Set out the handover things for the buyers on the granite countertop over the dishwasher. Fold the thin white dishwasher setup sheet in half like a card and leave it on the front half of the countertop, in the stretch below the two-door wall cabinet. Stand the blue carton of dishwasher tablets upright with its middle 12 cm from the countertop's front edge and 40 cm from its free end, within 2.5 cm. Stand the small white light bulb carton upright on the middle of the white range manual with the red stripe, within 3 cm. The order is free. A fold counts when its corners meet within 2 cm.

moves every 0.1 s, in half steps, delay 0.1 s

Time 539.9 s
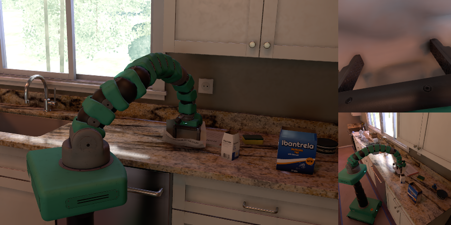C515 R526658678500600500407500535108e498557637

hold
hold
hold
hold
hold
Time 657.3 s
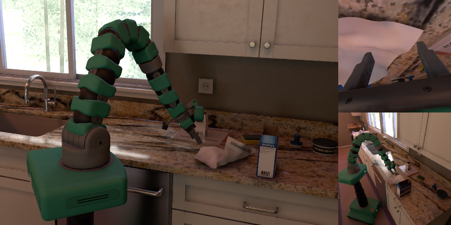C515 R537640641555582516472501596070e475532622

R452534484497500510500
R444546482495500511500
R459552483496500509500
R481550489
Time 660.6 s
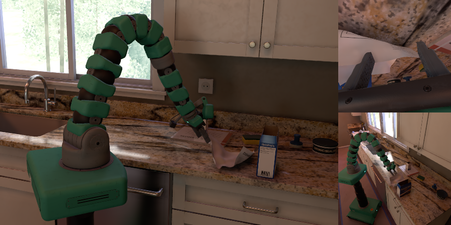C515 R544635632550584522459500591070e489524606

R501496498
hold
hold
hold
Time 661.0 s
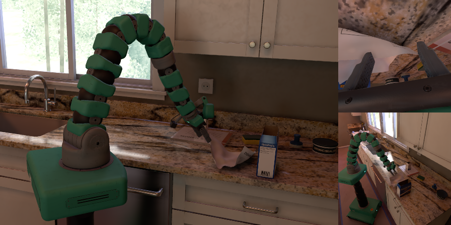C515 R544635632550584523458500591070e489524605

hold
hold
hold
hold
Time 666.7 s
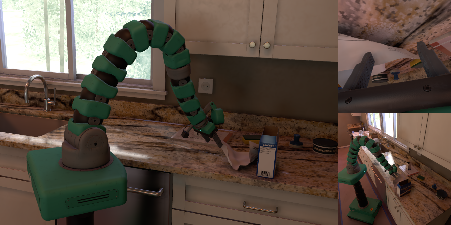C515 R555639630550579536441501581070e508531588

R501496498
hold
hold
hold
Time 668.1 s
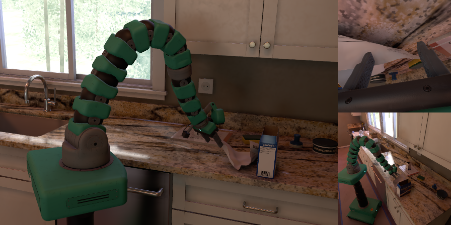C515 R553639630549579536441501580070e507531588

R465500508498500504500
R464498510497500505500
R462496510497502505500
R461494512495506506500
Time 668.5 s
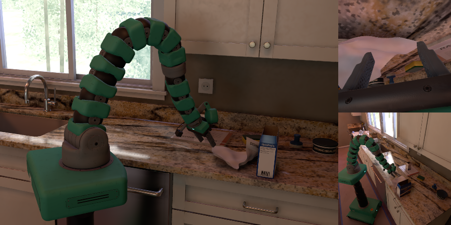C515 R545639632547581534441500581070e502529592

R460490514493510510500
R462488515492512512500
R466486510491514514500
R478480509492516516500
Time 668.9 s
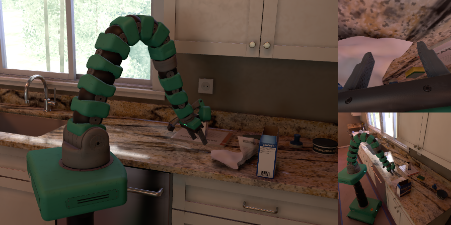C515 R537638635543587525449500586070e490525604

R489476508491518518500
R495474506490518520500
R497474507491518518500
R497476501491518518500
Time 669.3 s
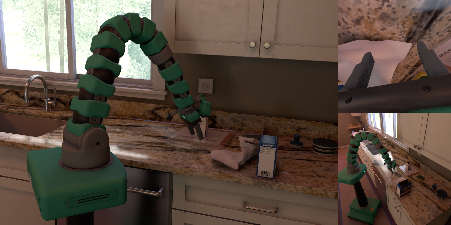C515 R536633636534593514461500592070e480522614

R496476503494516517500
R498484499496512513500
R500486500496508509500
R498494499497506505500
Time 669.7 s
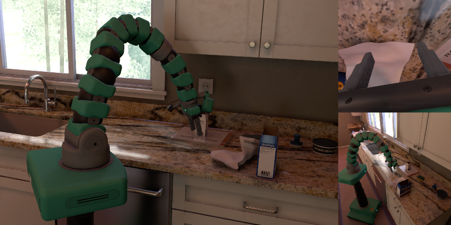C515 R536629637526596507470501595070e478522618

hold
hold
hold
R504498497499494502472
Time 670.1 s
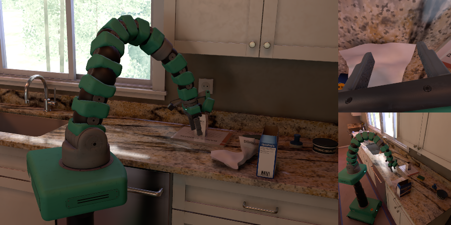C515 R536629637525596507472500596070e478523618

R507500495496486503500
R512502493496478503500
R514502494496474505500
R516504490494470504500
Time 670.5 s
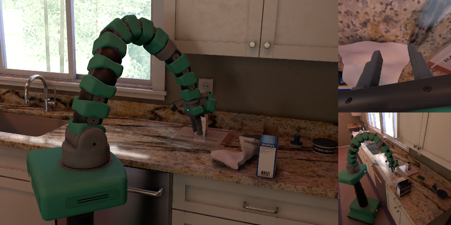C515 R538630635522597508458502591042e484522616

R519506489494466504500
R518506486495464506500
R518508486495464506500
R517508488493464505500
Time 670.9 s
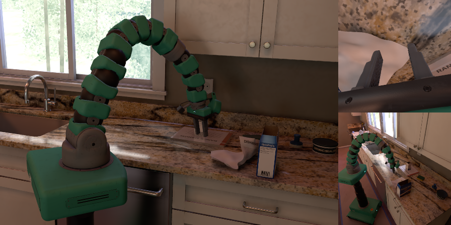C515 R541631634516598508438504578042e491522613

R519506489494464504500
R521504488496466505500
R519504487493466505500
R517506488493464505500
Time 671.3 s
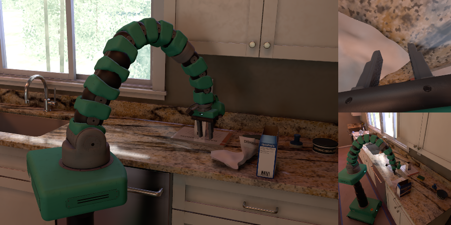C515 R546633631509599506417505556042e502524609

R517508488495464506500
R520506485496464505500
R519506487494466504500
R519508487493466505500
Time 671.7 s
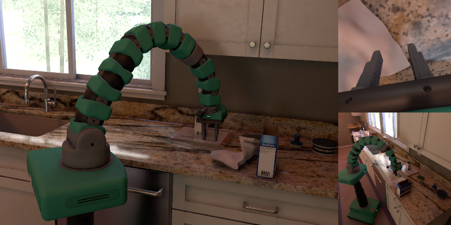C515 R550635628504600503405503531042e510526607

R522516486493466505500
R533546487496476503500
R541572489499486502500
R539574492500494500500
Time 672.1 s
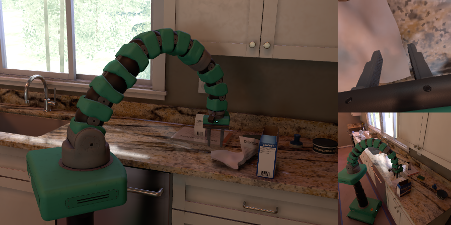C515 R557645626500600500401500512042e520535606

R530564492
R517544497
R507530499
R502522501
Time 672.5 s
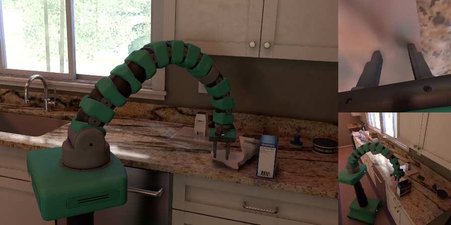C515 R562656625500600500401500511042e526544607

R498516499
R498508499
hold
hold
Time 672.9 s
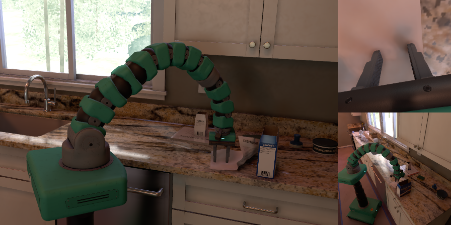C515 R562659625500600500401500512042e527546607

R496500500
R483500507500502500500
R465500518500506500500
R441500530500510500500
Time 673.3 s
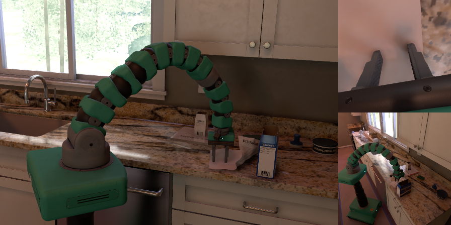C515 R558659627500600500401500513042e524545609

R425500537500516500500
R423500541500522500500e436494549
R428502539500526500500e438496546
R452502526500530500500
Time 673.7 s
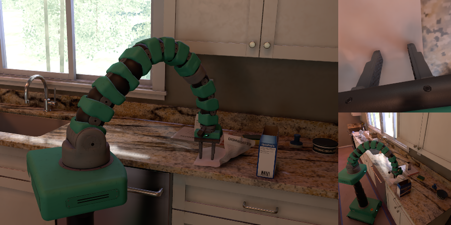C515 R543658634501600500404501528041e512543618

R479502516500534500500
R495502511500536500500
R496502509500536500500
R497502507500534500500
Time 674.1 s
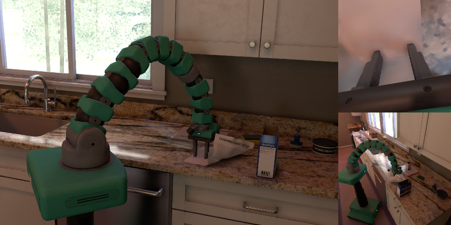C515 R541658637501600500414501552042e509543621

R497502507500534500500
R496502509500536500500
R494502508500536500500
R495502506501534498500
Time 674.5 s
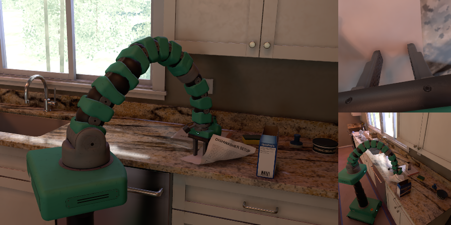C515 R540658639500600499430500572042e508544622

R497502507501534498500
R500502504500536500500
R505502503500536500500
R510502498500536500500
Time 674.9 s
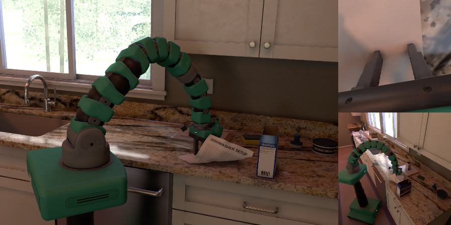C515 R540658640500600500451500587042e507545623

R512502497500536500500
R515502496500536500500
R513502495499534497500
R514502494499534497500
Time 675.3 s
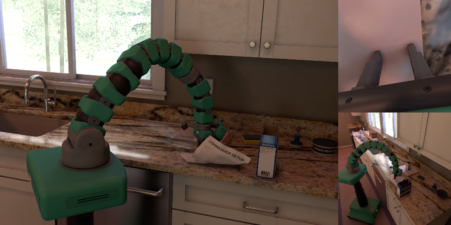C515 R543658639500600499475501597042e508546622

R513502495500536500500
R515502496500536500500
R514502494500534500500
R512502493500534500500
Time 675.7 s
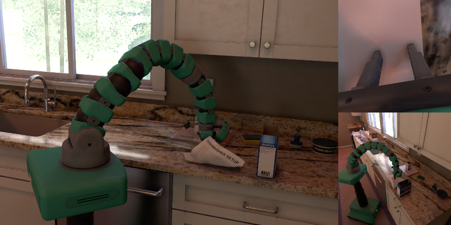C515 R546658638500600500501500600042e511547620

R512502493500536500500
R512502493498536499500
R515502492498536499500
R517502488500534500500
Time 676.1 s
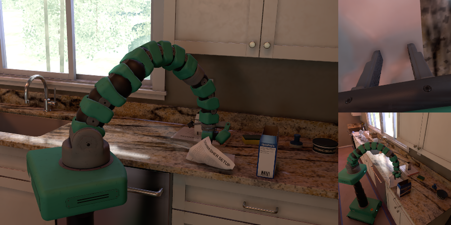C515 R549658637500600499527501596042e513548619

R517502484500534500500
R518502482500536500500
R519502478500536500500
R520502476500536500500
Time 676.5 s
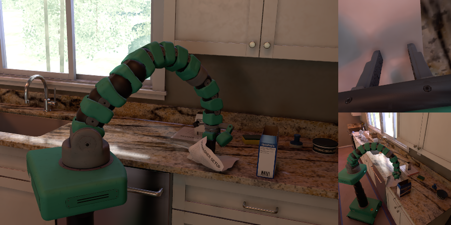C515 R552658634500600500548501588042e515548617

R518502477500534500500
R518502477498536499500
R518502476498536499500
R518502477500534500500
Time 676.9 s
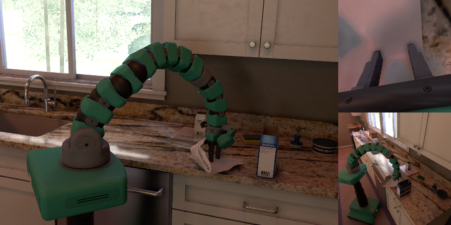C515 R556658629500600499569501572042e518548613

R518502476500536500500
R520502476500536500500
R518502477500534500500
R518502477498534499500
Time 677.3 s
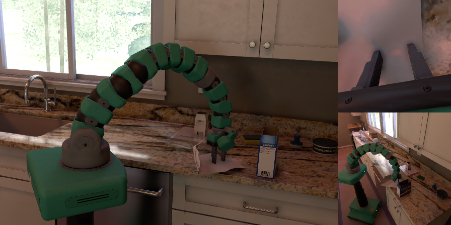C515 R561658623500600500587500550042e523548608

R517502479498536499500
R516502481500536500500
R514502485499536502500
R514502485499534502500
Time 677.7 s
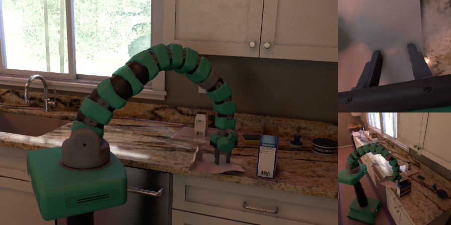C515 R564658620499600500597501526042e525549605

R513502486500534500500
R513502486500536500500
R513502486500536500500
R513500486500536500500
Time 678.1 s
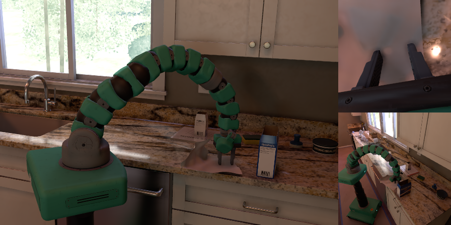C515 R567658617500600500600500500042e528549603

R513500486499534502500
R512500488499532502500
R511502490500530500500
R511502492500524500500
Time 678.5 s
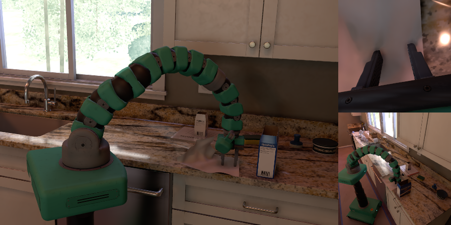C515 R570658615499600500597501476041e530550600

R508500493500516500500
R502500496500508500500
hold
hold
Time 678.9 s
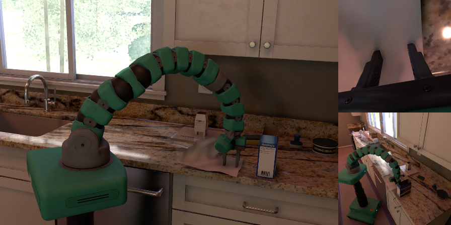C515 R571658614500600500595500469042e531550599

hold
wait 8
R500500487
R501500474
R501500465
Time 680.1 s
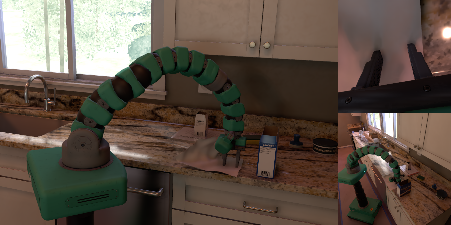C515 R571658612500600500595500469042e531549598

R499500464
R500500469
R500500478
R501494489
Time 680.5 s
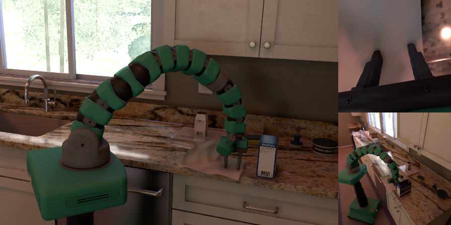C515 R571658606500600500595501469042e532548595

R500488496
R498484499
R498482499
R498482499
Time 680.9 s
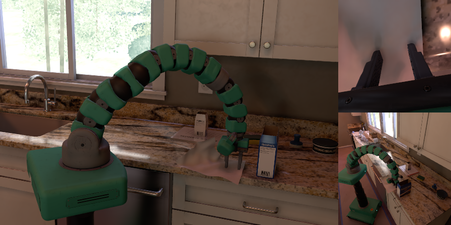C515 R572656605500600500595500469042e531546594

R498484499
hold
hold
hold
